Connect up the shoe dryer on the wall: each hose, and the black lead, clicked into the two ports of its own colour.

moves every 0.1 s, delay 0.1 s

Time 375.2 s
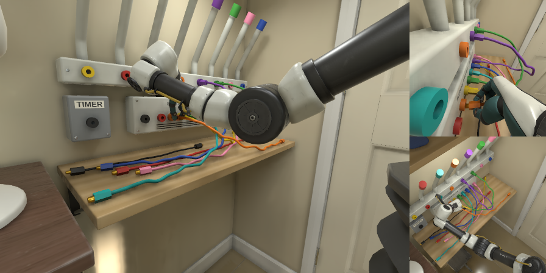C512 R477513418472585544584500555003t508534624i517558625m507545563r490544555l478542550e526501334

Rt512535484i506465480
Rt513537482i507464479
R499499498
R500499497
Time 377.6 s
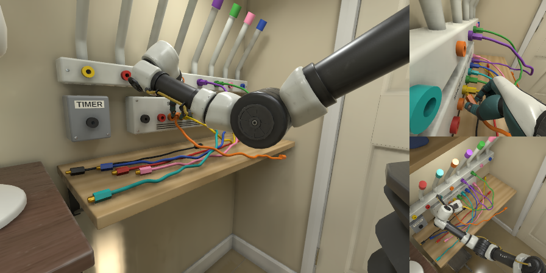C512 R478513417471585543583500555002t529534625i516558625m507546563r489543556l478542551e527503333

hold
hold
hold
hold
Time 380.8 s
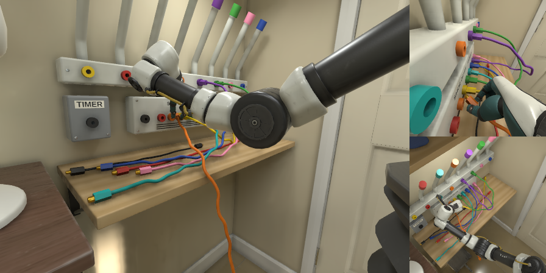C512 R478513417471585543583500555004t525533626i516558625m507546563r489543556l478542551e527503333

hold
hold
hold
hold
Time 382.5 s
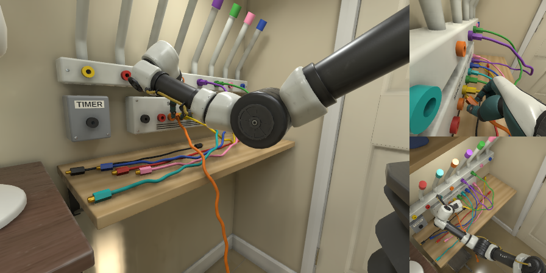C512 R478513417471585543583500555004t525533626i516558625m507546563r489543556l478542551e527503333

R504498495t500516495
R505498494t499518495
R504498495t498519495
hold
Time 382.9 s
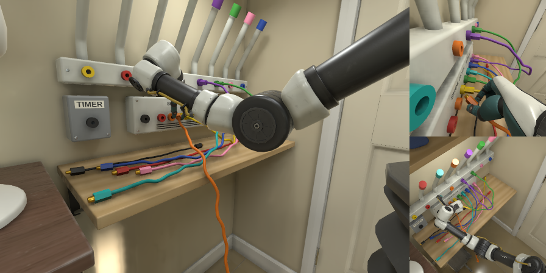C512 R479513416471585543583500555003t525534626i516559626m507546563r489543556l478542551e528504333

R501498498t497519495
hold
hold
hold
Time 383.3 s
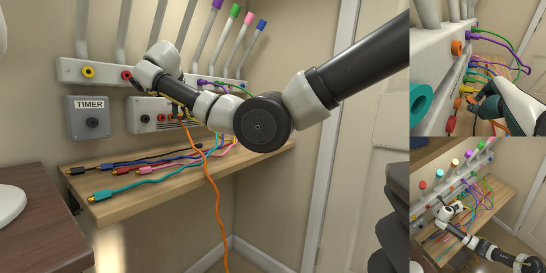C512 R480513416471585543583500555003t525535626i515560626m507546563r489543556l478542551e528504333

hold
hold
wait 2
Rt491523490
Rt489529486
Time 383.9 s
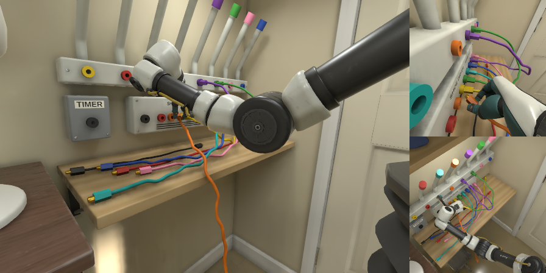C512 R480513416471585543583500555003t524535626i515560626m507546563r489543556l478542551e528504333

Rt487529485i503483494
Ri504479493
Rt498523489
Rt507520491i503478493
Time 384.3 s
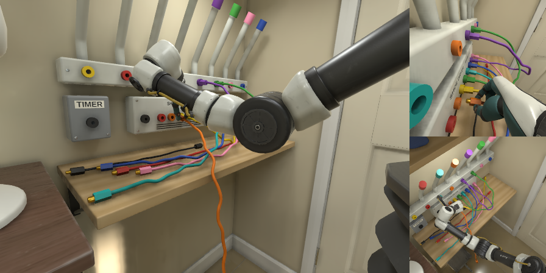C512 R480513416471585543583500555000t507542622i516566627m507546563r489543556l478542551e528504333

Rt515516493i501481494
hold
hold
hold
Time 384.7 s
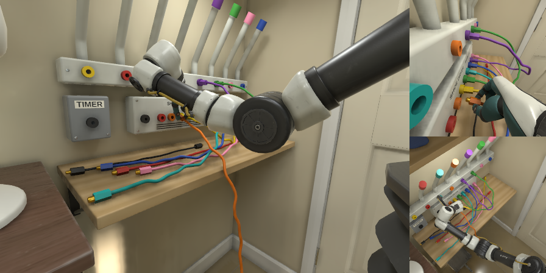C512 R480513416471585543583500555001t517540623i515566627m507546563r489543556l478542551e528504333

hold
hold
hold
hold
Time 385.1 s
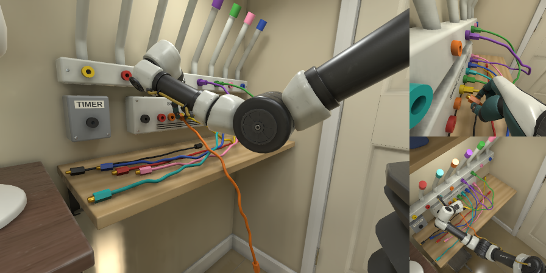C512 R480513416471585543583500555000t519541623i514567627m507546563r489543556l478542551e528504333

hold
hold
hold
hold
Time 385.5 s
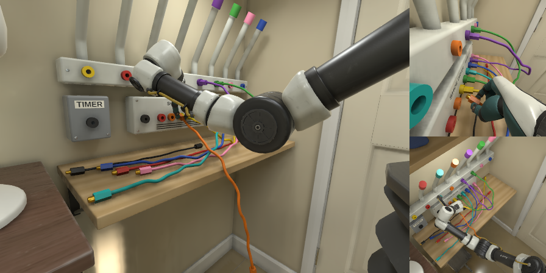C512 R480513416471585543583500555000t519541623i514567627m507546563r489543556l478542551e528504333

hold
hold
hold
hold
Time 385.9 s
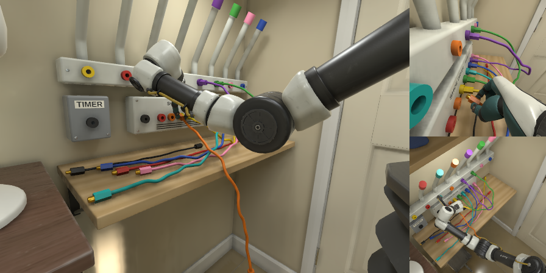C512 R480513416471585543583500555000t519541623i514567627m507546563r489543556l478542551e528504333

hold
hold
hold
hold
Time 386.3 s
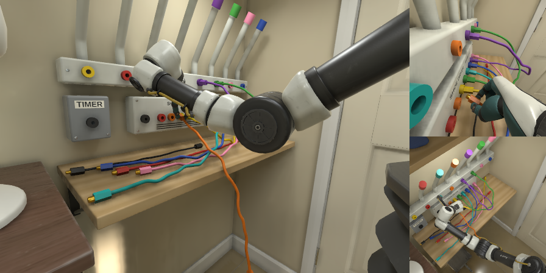C512 R480513416471585543583500555000t519541623i514567627m507546563r489543556l478542551e528504333

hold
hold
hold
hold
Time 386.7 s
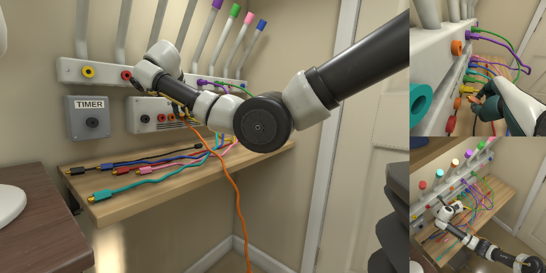C512 R480513416471585543583500555000t519541623i514567627m507546563r489543556l478542551e528504333

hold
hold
Rt500513495i502485496m500499503r500499502l501499502
Rt497501500i502487497m499498511r501497510l501497508
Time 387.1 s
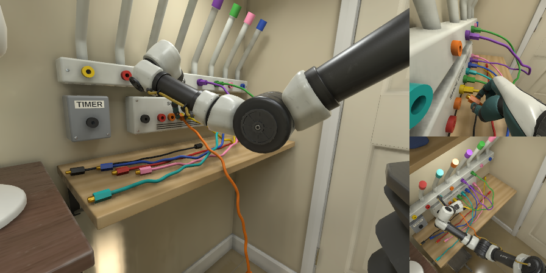C512 R480513416471585543583500555000t518541623i514567627m507545563r489543556l478542551e528504333

Rt498507497i503480494m499498507r501498507l501498505
Rt500514494i504476492m500500501r500500501l501500501
Rt502519493i503480494m500500497r500500497
Rt503521492i503482494m500500497r500500497l501501498
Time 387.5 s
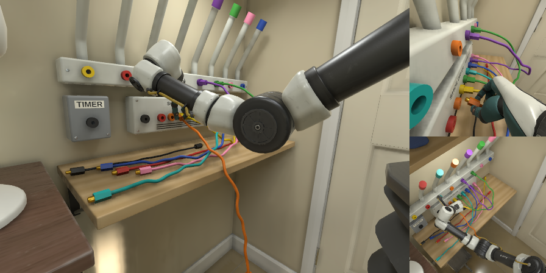C512 R480513416471585543583500555002t516536624i515562626m506544569r490541561l479540555e528504333

Rm500500497r500500497l500501498
hold
Rm500500497r500501497l500500498
hold
Rt504520492i503482494m500501498l500501498
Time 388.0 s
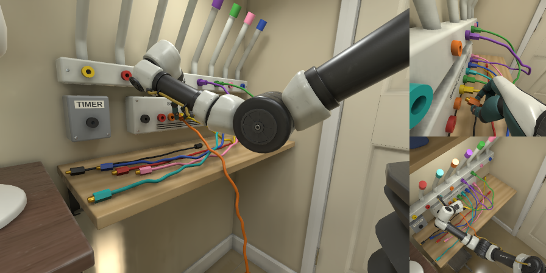C512 R480513416471585543583500555001t516537624i515563626m506544565r490542557l479541552e528504333

Rm500501498r499501499
R500498499500499500500
R499499499500498499500
R498500499500497498500
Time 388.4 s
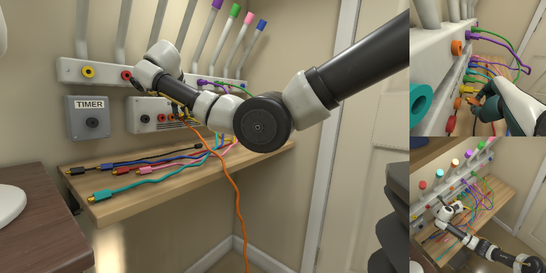C512 R479513416471586543583500556002t517537624i515563626m506545563r490543556l478542551e528504333

R497501499499497496500
R497502499499497496500
R496502499499496496500
R497502498499496496500
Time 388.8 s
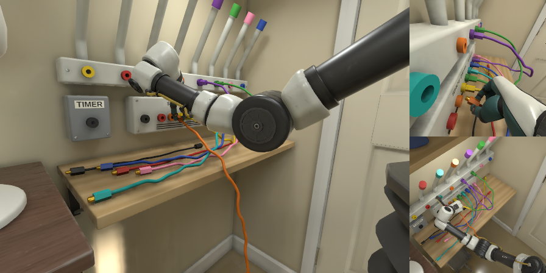C512 R478515416474587541580497560002t517537624i515563626m506545563r490543556l478542551e527504333

R497501498499497497500
R498500499499498498500
R499499499
hold
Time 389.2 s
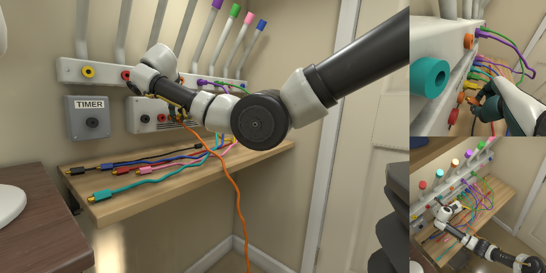C512 R477515416475589539578495562002t518537624i515563626m506545563r490543556l478542551e527503332

Rt504520492i503483494
hold
hold
hold
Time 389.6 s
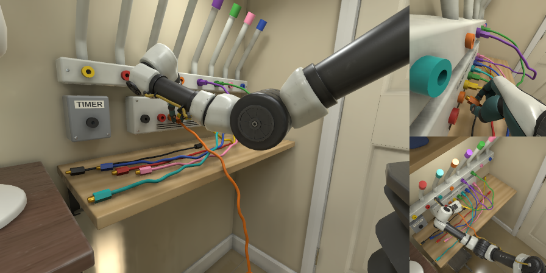C512 R477516416475589539578495562001t519538624i515564626m506545563r490543556l478542551e527503332

hold
hold
hold
hold
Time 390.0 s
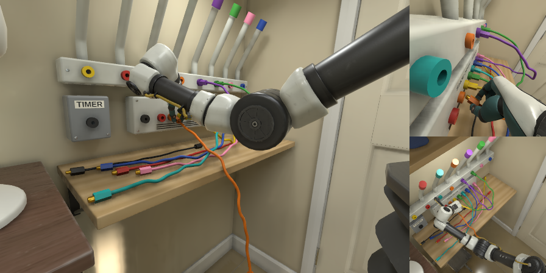C512 R477516416475589539578495562001t519538624i515564626m506545563r490543556l478542551e527503332

R500498498500497500500
R500499498500495499500
R500499498500494499500
R500499498500496500500
R499498499
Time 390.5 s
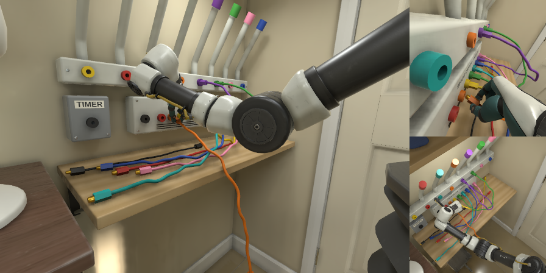C512 R477516415474589537574494567001t520538624i515564626m506545563r490543556l478542551e528505332

R499498500500499500500
R498497501
R498497502
R497496502
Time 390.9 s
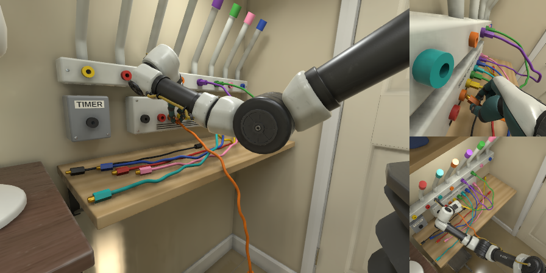C512 R476516416473589536573495568001t519538624i515564626m506545563r490543556l478542551e528504333

R497496502t502523490i503478493
R497496502t503526488i504474491
Rt505529485i506470488
Rt506531483i507466485
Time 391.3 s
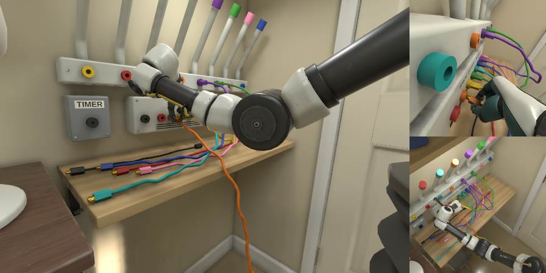C512 R476516416474589536574495567000t517540623i514565627m506545563r490543556l478542551e527503333

Rt507533481i508462482
Rt507534480i508460481
hold
hold
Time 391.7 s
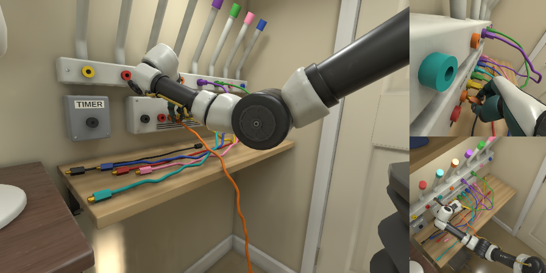C512 R476516416474589536574495567000t517541623i515565627m506545563r490543556l478542551e527503333

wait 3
R499498500
R500498499
R502499497
R503498496
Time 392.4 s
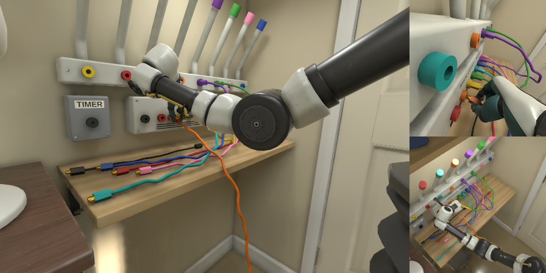C512 R476516416473589536574495567000t518541623i515565627m506545563r490543556l478542551e528504333

R502496496
R501494497t503530483i508463483r500501499
Rt500523489i505470489m500501499l500500499
R499496499t498515494i503479493
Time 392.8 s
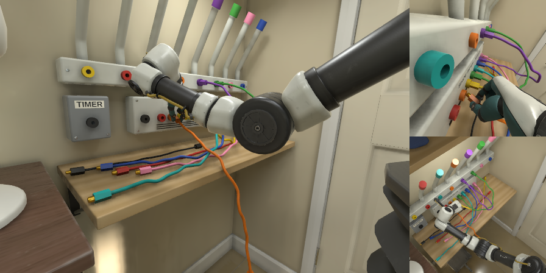C512 R476515415473589537573495568000t523541622i515565627m506545563r490543556l478542551e528504332

R498497500t498515494
R497497501
R498497502i503480494m500500501
R498496502t500519492i504478493l501500501
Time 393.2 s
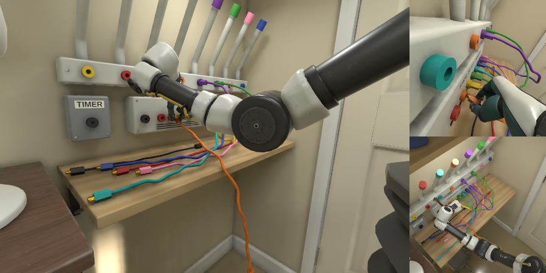C512 R476515416473589536573495568001t520539623i515565627m507546562r490544555l478542550e527503333

Rt501523490i505475491
R499497501t502526487i505471488
Rt502529485i505467486
Rt503532483i504463483
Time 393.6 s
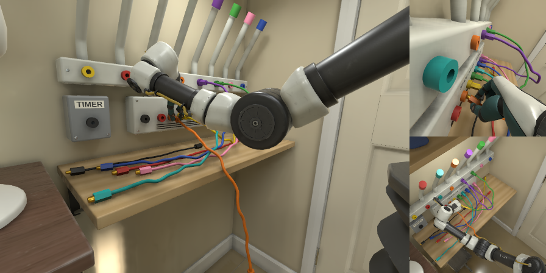C512 R476515416473589536574495567000t519540623i518565627m507546563r490544556l478542551e527503333

Rt504535479i505460480
Ri507461481
hold
R499496501502500501500t505534480
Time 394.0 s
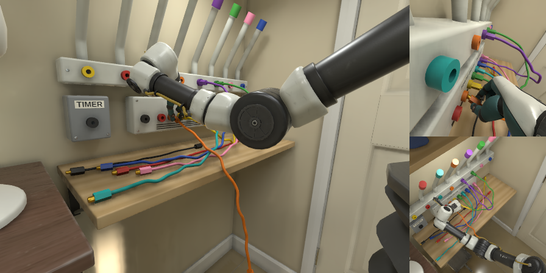C512 R475515416473589536574495568000t519540623i515565627m507546563r490544556l478542551e527503333

R499494501503500503500
R498493501505500505500
R498493502506499505500
R497494502505499504500
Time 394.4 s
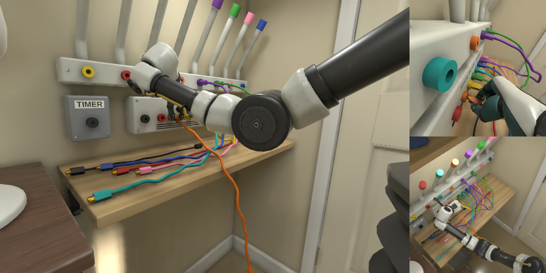C512 R475514416470587540574495567000t517541623i515565627m507546563r490544556l478542551e528505332

hold
hold
hold
R497495501t507531482i508463483
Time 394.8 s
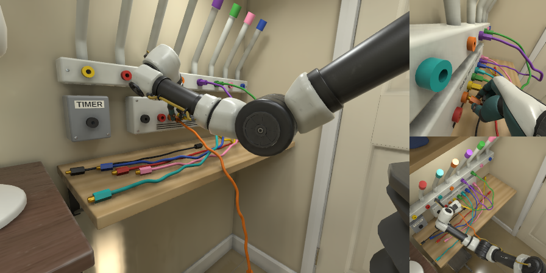C512 R475514416469586541574494567000t517541623i515565627m507546563r490544556l478542551e529505332

R498496499t507528485i507466486
R498497498t507526487i506469488
R498498498t505524488i505471489
Rt504522489i505473490
